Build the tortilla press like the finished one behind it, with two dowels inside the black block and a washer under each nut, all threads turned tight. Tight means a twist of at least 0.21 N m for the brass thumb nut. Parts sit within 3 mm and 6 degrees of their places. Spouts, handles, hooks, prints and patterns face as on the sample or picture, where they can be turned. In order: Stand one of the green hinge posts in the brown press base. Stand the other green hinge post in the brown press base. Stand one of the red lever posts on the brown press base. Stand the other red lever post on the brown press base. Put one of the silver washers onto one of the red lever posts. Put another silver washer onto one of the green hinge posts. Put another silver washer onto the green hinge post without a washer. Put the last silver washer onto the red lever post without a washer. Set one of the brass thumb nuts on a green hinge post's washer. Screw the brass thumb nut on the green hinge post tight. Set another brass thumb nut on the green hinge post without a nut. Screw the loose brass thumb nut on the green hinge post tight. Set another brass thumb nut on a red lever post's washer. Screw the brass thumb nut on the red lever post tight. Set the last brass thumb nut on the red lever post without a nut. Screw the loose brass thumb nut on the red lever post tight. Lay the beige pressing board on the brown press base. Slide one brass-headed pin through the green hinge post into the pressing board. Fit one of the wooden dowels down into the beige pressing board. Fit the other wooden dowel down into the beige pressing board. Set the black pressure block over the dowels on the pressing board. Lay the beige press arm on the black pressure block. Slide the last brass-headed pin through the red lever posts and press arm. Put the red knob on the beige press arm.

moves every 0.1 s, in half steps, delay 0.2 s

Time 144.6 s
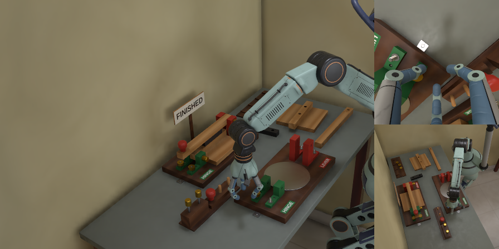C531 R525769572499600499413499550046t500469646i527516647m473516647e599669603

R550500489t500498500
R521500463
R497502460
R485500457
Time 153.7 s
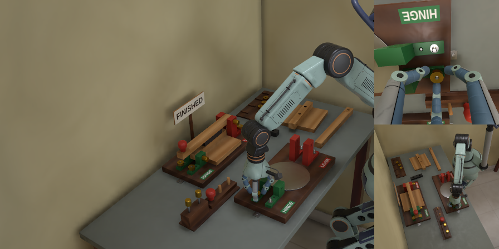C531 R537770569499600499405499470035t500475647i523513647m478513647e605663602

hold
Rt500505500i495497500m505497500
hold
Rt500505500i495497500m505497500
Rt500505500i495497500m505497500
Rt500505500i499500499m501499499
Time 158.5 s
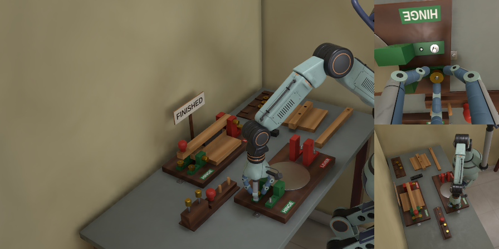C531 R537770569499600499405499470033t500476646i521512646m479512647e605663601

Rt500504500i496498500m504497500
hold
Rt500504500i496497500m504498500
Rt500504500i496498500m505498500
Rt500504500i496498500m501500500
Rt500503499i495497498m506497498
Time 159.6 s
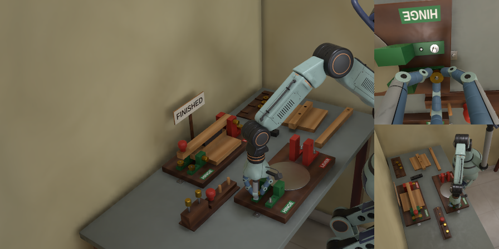C531 R537770569499600499404499470020t500482646i516508646m483509646e605663601

R500498500500512500500
R500500500500510500500
R500500500500510500500
R500498500500512500500t500516492i477490487m522485486
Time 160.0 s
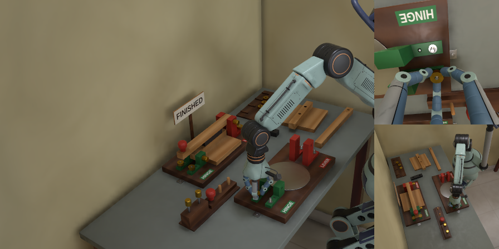C531 R537770569499600499403499478020t500482646i516508646m484510646e604663601

R500498500500512500500t500518490i474489484m524483483
R500500500500512500500t500520488i471489481m526482480
R500500500500512500500t500521488i470489480m527481479
R500498500500512500500i469489480
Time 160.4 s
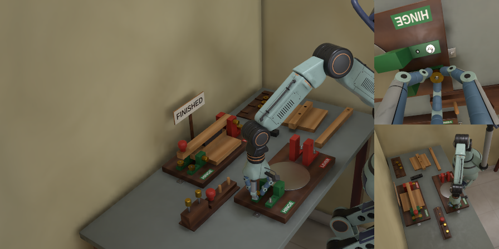C531 R537770569499600500401499486020t500483645i517506646m485511646e604663601

R500498500500512500500i469490480m526479480
R500498500499510502500
R500498500499512502500
R500498500500512500500i468492480m525478479
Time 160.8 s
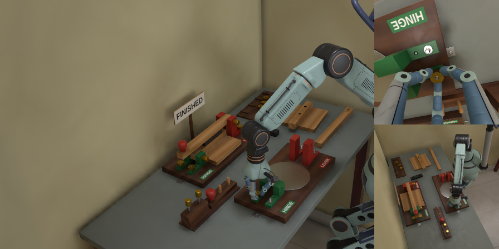C531 R537770569499600499400499494019t500483645i517506646m486511646e605663601

R500498500501512498500
R500498500500512500500i467493480m524477480
R500498500500512500500
R500498500500512500500i466495479m524475479
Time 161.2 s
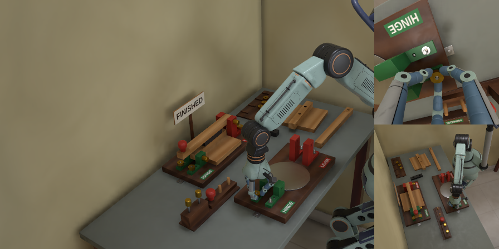C531 R537770569499600499400499503019t500483645i517505646m486512646e605663601

R500498500500514500500
R500498500500514500500i466496479m523474479
R500498500500512500500
R500498500500512500500i466498480m523473479
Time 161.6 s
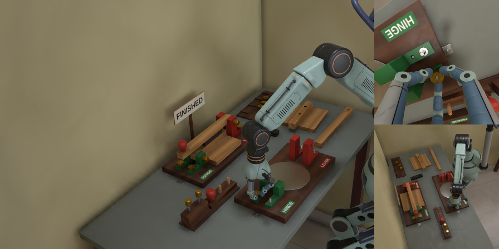C531 R537770569499600499401499511019t500483645i517505645m486512646e605663601

R499498502500514500500
R499498502500514500500
R500498500500514500500t501520489i465499480m522472479
R500498500500514500500
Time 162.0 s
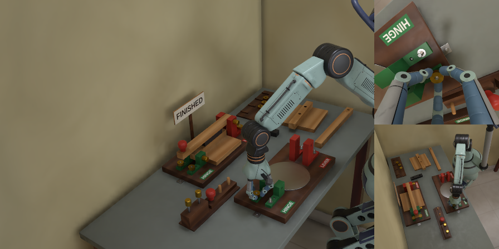C531 R537770568499600500402499519019t500483645i517505645m486512646e604663601

R499498502500512500500t501520488i465500480m522471478
R499498502499512502500
R499498502499510502500t501520488i465501480m521470478
hold
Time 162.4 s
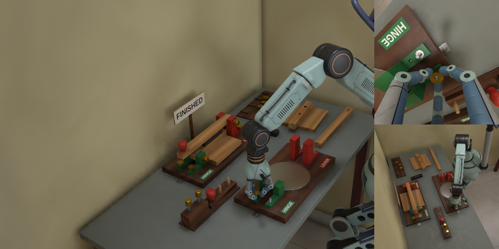C531 R537770568499600499404499527020t500483645i517505645m486512646e605663601

Rt501520489i464502480m521469478
hold
hold
Rt501511495i480497491m512483491
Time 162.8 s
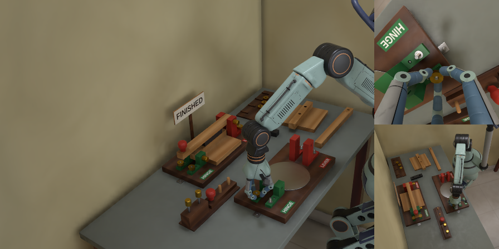C531 R537770568498600499404499528020t500483645i517506646m485512646e605663601

Rt500501500i500499500m501500500
Rt500498500i502500500m498501500
Rt500496500i503503500m496502500
Rt500496499i502504499
Rm497501500
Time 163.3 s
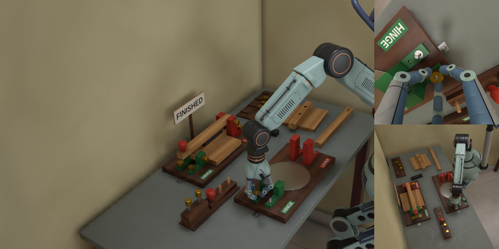C531 R537770569498600499404499529025t500480646i520505646m484514647e605663602

Rt500499500i502502500m497501500
Rt500499501i502503501m497500500
R503488499t500498501i501504501m497499500
R502464501
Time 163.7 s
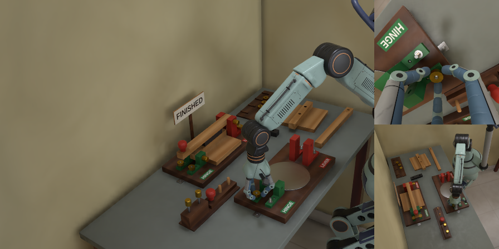C531 R537770569498600499404499529032t500477646i522509646m480515646e605663602

R502440508i500503500
R502422523t500499500
R507430552
R514456587
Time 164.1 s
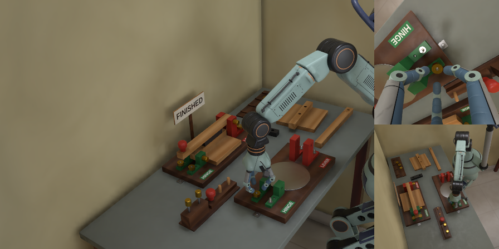C531 R538758571498600499404499529035t500475646i522513646m478513646e609658604

R517482611
R519500619
R519510619501502498500
R517512618
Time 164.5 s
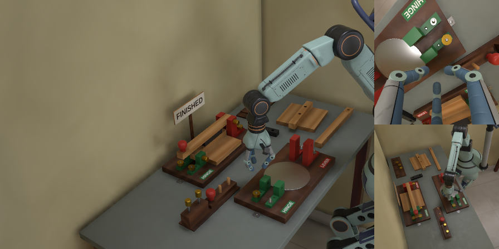C531 R541753594498600499404499529035t500474646i522513646m478513646e617651615

R516512619
R518512621
R519514619503502499500
R517512618
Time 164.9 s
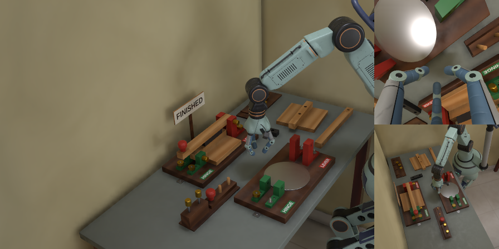C531 R545756620499600499405499530035t500474646i522513646m478513646e620649623

R519512619501502498500
R520512622500502500500
R518512621502502501500
R518512621503502499500
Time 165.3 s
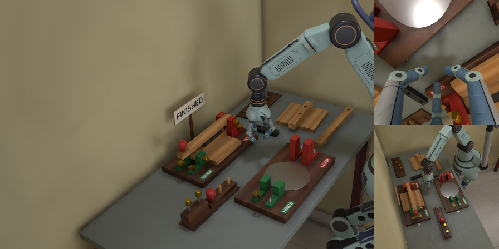C531 R549758647499600499405499532035t500474646i522513646m478513646e621650632

R518514621
R517512618502502501500
R519512619
R518512621503502499500
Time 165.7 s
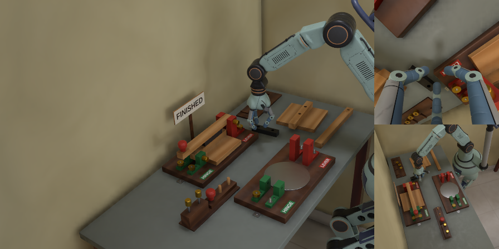C531 R552761673499600499406499533035t500474646i522513646m478513646e619653641

R516514619
R517514618
R519512616500502500500
R518512613
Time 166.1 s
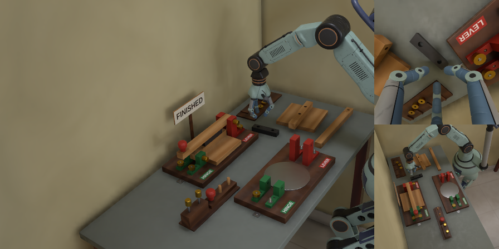C531 R556764700499600500406499534035t500474646i522513646m478513646e617660653

R516512605
R514510597
R513510584
R510512570
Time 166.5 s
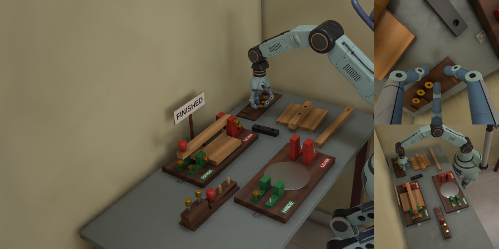C531 R560766724499600499406500534035t500474646i522513646m478513646e615670667

R507518552502502501500
R504528531
R503526514
R502514504
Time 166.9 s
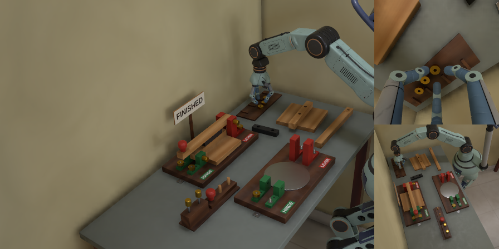C531 R561770736499600500406499535035t500474646i522513646m478513646e615678674

R500504500
hold
hold
R500502500
hold
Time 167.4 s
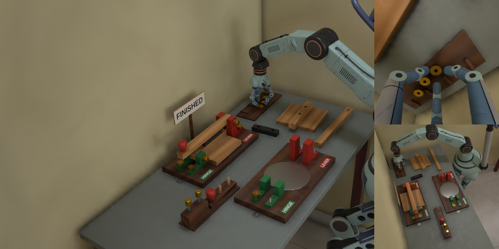C531 R561772737499600500406499535035t500474646i522513646m478513646e614679675

R500500500
hold
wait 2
R503514499
R503526499501500498500
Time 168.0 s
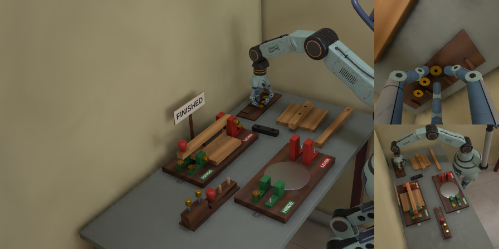C531 R561772737499600500406499535035t500474646i522513646m478513646e614679675

R502528501
R500522500
R500514500
hold
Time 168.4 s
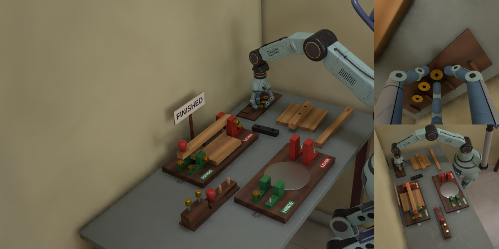C531 R562778737500600500406499535035t500474646i522513646m478513646e614681675

R500500500
hold
Rt500504500i497498500m504497500
hold
Rt500504500i497498500m504497500
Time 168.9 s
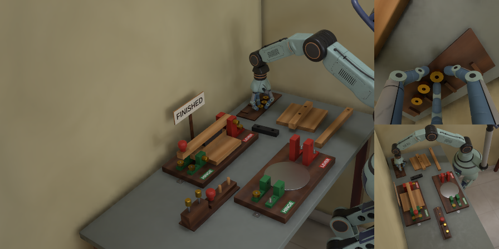C531 R562778737500600501406499535034t500475646i522513646m479513646e613681675

Rt500504500i497498500m504497500
Rt500504500i497498500m504497500
Rt500504501i497498501m504497500
Rt500501499i498499499m503498498
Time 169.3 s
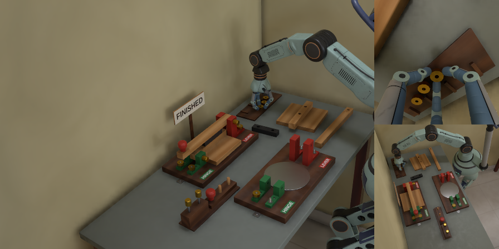C531 R562778737499600501406499535024t500480647i518510647m483510647e613681675

Rt500506497i492495496m509495495
Rt500511494i486492492m515491491
Rt500513494i484491491m516491491
R500496500t500510495i487493493m513492493
R498480499t500508496i491495495m510494495
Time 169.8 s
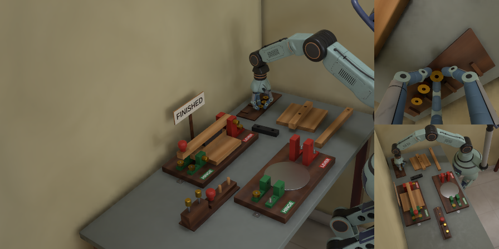C531 R562778737500600501406499535021t500481646i517510646m485509646e613682675

R500462493t500508497
R499452468500494500500
R495452440500486500500
R491466409498476499500
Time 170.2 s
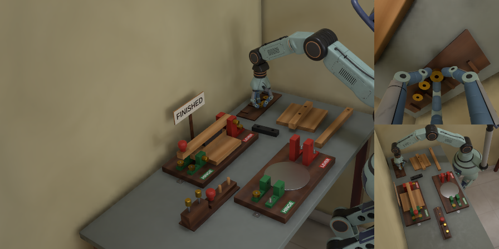C531 R562773735499600501406499535022t500481646i517510645m485509646e615677672

R489482386498468499500t500510496i489493495m511492494
R488488377500460500500t500509496i490494496m510493495
R490490375500452500500t500510495i488493494m512492493
R490490375498448499500t500511494i486492493m514491492
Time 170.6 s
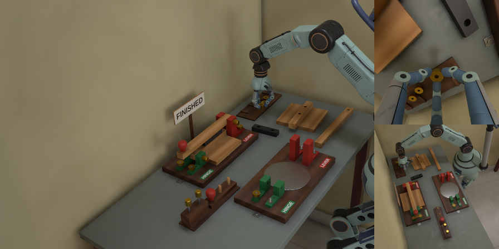C531 R560766714499600501401499515021t500481646i517510645m484509646e617663658

R490490375498444499500t500512494i486491492
R491488373498438499500
R490488378498436499500
R488490377498434499500
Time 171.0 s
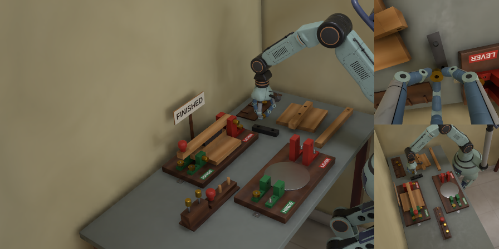C531 R558764686499600501404500473021t500481646i517510645m485509646e620654644

R487490375498432499500
R488488374498430499500
R490488375498428499500
R490490378498430499500
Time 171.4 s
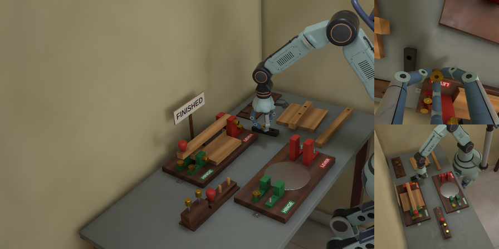C531 R556762658500600501430500429021t500481646i517510645m485509646e623649633

R488490377498430499500
R488490374497430501500
R490490375497430501500
R490490375498434499500
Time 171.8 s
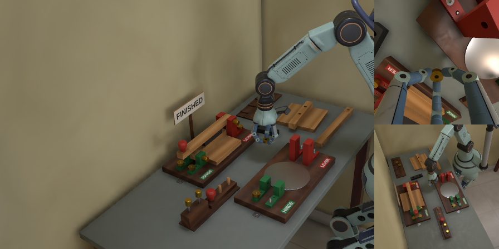C531 R554760630500600501477501403021t500481646i517510645m485509646e625647625

R488490374498438499500
R487490375498442499500
R490490375498444499500
R489490379497452501500
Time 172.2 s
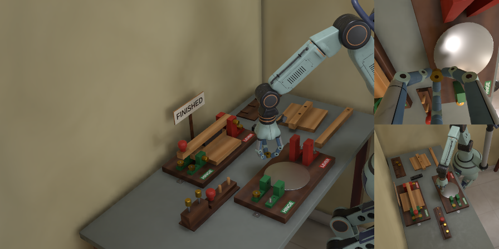C531 R552757602500600501526501404021t500481646i517510645m485509646e622648617

R488490381497458501500
R490492389498464499500
R492498405498472499500
R492514426497480501500
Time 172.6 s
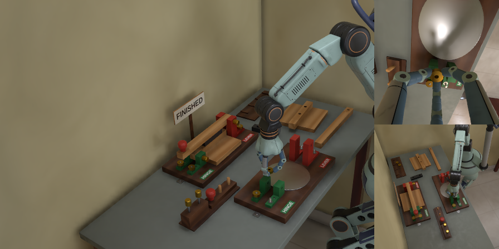C531 R550755575500600501559501419021t500481646i517510645m485509646e618651607

R494530446497488501500
R497538472500494500500t500510496i489492495m511491494
R499538490t500508497i492493496m509493496
R500526500
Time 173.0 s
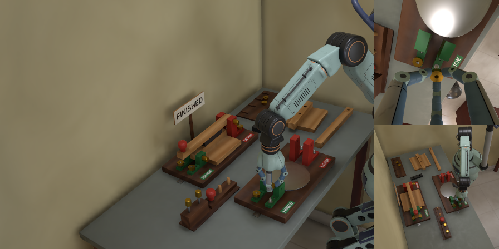C531 R549759561500600500569500428021t500481646i517510645m485509646e613656600

R501510503497500501500
R502502501m509493495
hold
hold
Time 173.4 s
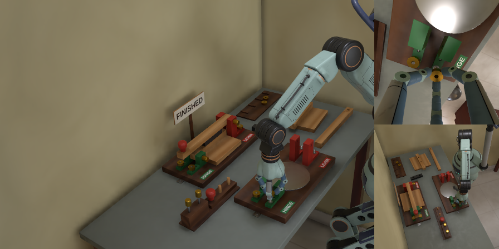C531 R549764560500600500570500428022t500481646i517509646m484509646e612657600

hold
hold
R498500499501500503500
R495502497501500506500
R498504496
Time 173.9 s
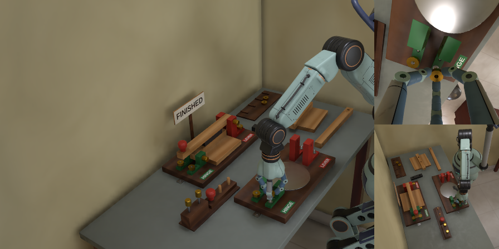C531 R548764560499600500570501428022t500481646i517509646m484508646e612657600

R501506498
R500508500
R499510502
R500512500
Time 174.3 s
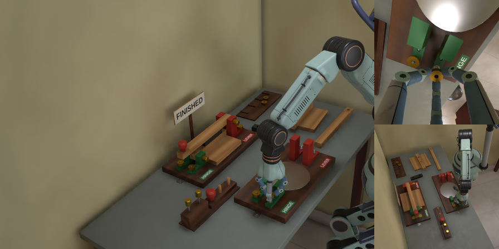C531 R548765560497600500570502428022t500481646i517509646m484508646e612657599

R500512500
R500512500
R500512500
R500508500
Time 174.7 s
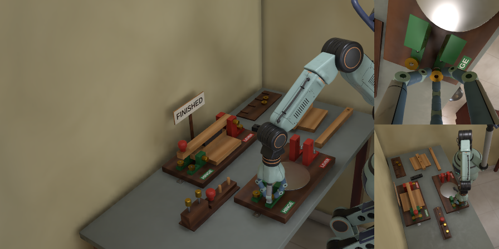C531 R548768560497600500570502428022t500481646i517509646m484508646e611658599

hold
Rt500511495i489493495m510493495
Rt500512495i488493494m512492494
Rt500510496i490494495m510493495
Rt500503499i497498499m503498499
Rt500498500i501500500m499500500
Rt500496500i503501500m497501500
Rt500495500i505502500m496502500
Rt500489500i510506500m489507500
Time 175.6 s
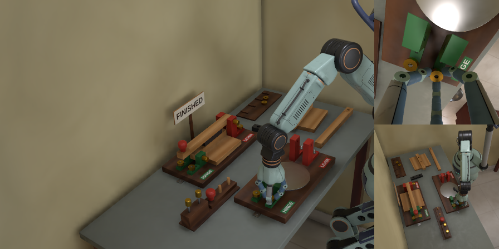C531 R548769560497600500570502428025t500479646i519510646m483509647e610659599

Rt500492500i507505500m491506500
Ri504504501m494504500
hold
hold
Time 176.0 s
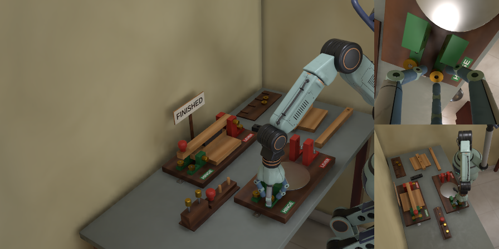C531 R548769560497600500570502428045t500469646i526515646m474515647e610659599

R498500499
R492498490499500497500
R488494481498500496500
R498496466
R510498459
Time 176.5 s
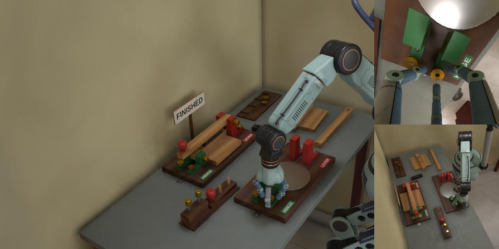C531 R547768558499600500570500428046t500469646i527516647m473515647e609660597

R517500485
R521500516
R524500529
R531502529501502498500t500502500
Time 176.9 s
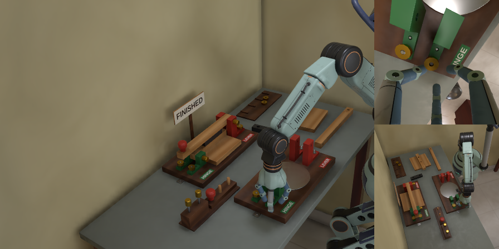C531 R549768554498600499570500428047t500467647i527516647m473515647e610659596

R545500519t500506499
R549500501t500508499
R534500465t500509499
R505500437t500504499
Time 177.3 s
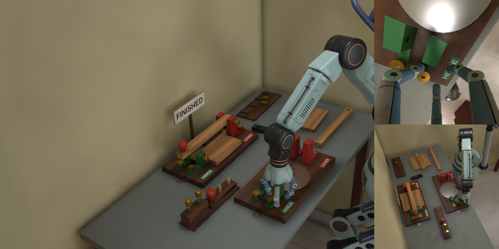C531 R558768558499600499569500428047t500467647i527516647m473515647e615655599

R464502456t500499500
R439502492
R454500523
R488500542
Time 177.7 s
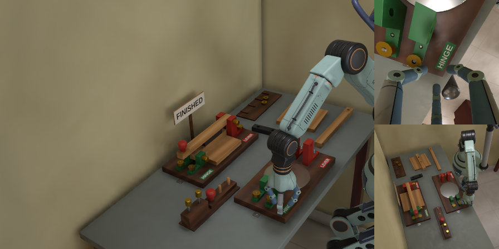C531 R552768549499600500569500428044t500471646i527516647m473515647e611660594

R512500541t500498500
R531502537
R548500521
R551500502t500506499
